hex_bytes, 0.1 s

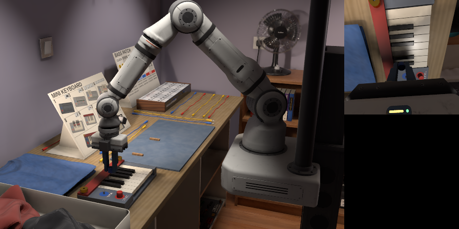R -206 622 1288, 0 100 0, 95 0 -32, 19. Base. Camera 718, 0 32 95, 100 0 0

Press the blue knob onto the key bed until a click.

6EE82080E800800800FF6800800800
